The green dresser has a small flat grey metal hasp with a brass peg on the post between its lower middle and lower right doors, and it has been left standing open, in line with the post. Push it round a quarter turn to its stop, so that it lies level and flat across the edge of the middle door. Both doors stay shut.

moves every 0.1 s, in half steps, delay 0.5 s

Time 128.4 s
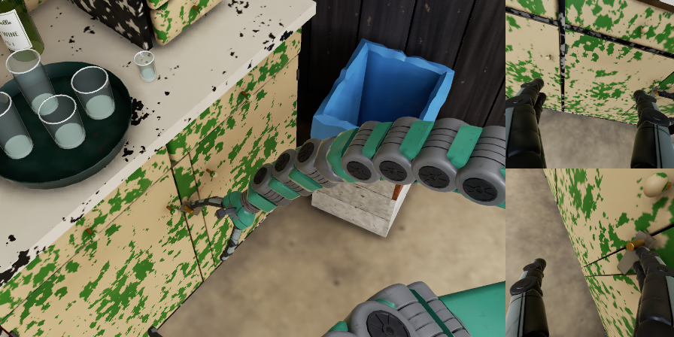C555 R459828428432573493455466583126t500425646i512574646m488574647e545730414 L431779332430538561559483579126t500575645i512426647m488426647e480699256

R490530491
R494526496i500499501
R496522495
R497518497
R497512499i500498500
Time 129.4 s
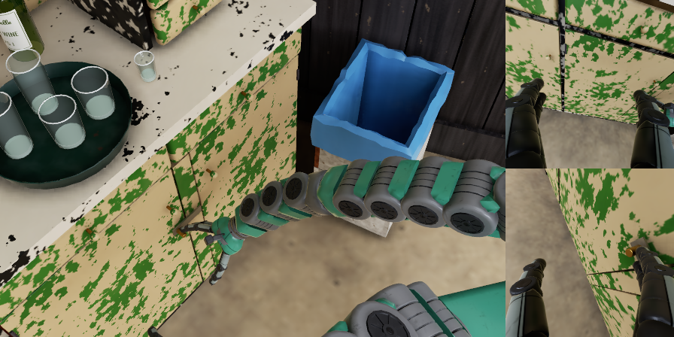C555 R452841421432573494456466583126t500425646i512574647m488574647e542747406 L431779332430538561559483579126t500575645i512426647m488426647e480699256

R509486492
R521480482
R533480471i500501500e510448509
R543478462e515448504
R549480462e522452499
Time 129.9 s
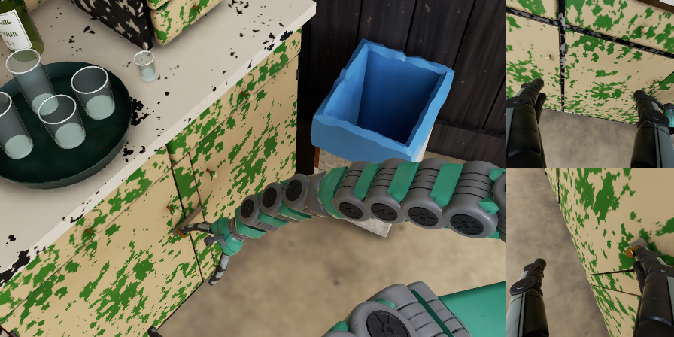C555 R452841420432573494456466583126t500425646i512574646m488574647e542747406 L431779332430538561559483579126t500575645i512426647m488426647e480699256

R550482459e527460497
R547486462e529470492
R541488469
R534492472
R525494478
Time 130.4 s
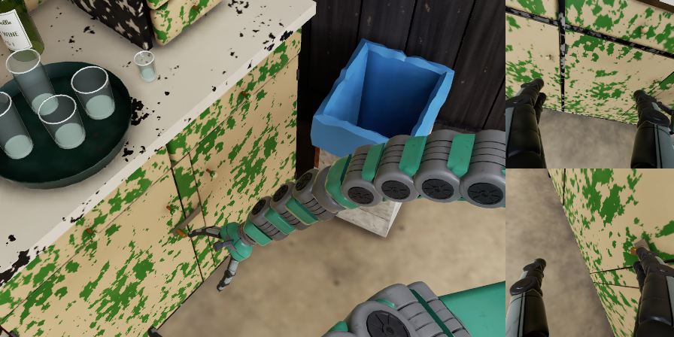C555 R461836413431573495456465583126t500425646i512574646m488574647e547735408 L431779332430538561559483579126t500575645i512426647m488426647e480699256

R518496486
R508498494
hold
hold
hold
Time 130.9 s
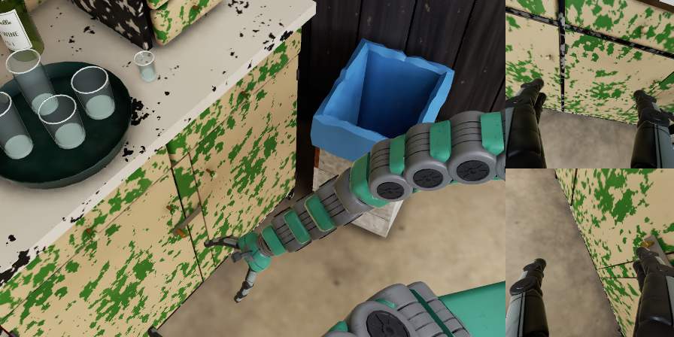C555 R471833404432573494456465583126t500425646i512574646m488574647e557732408 L431779332430538561559483579126t500575645i512426647m488426647e480699256

hold
hold
hold
hold
hold
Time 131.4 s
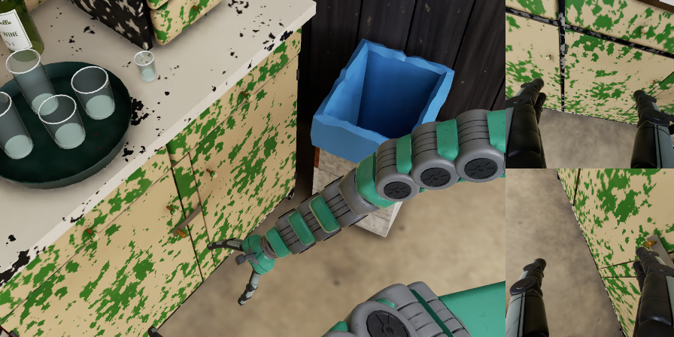C555 R472833404432573494456466583126t500425646i512574646m488574647e558732408 L431779332430538561559483579126t500575645i512426647m488426647e480699256

hold
hold
hold
hold
hold
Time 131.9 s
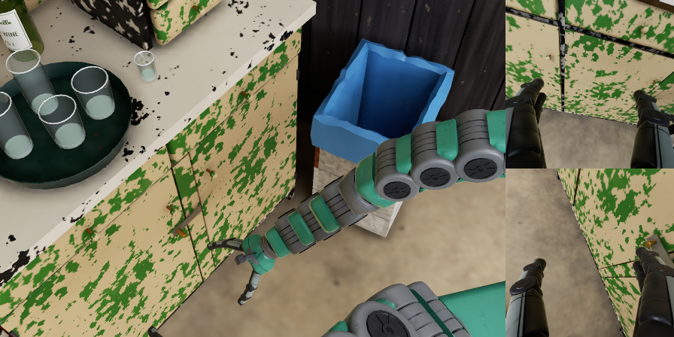C555 R472833404432573494456466583126t500425646i512574646m488574647e558732408 L431779332430538561559483579126t500575645i512426647m488426647e480699256

hold
hold
hold
hold
hold
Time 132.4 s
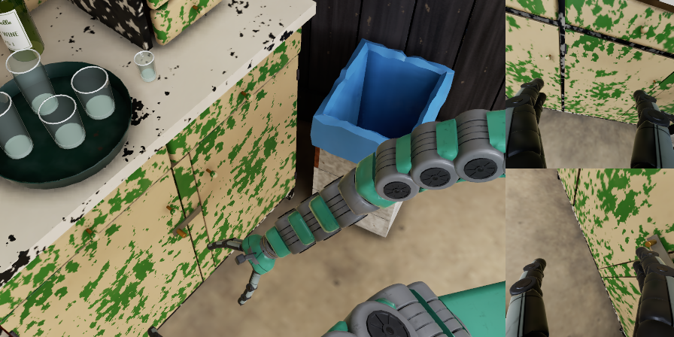C555 R472833404432573494456466583126t500425646i512574646m488574647e558732408 L431779332430538561559483579126t500575645i512426647m488426647e480699256

done
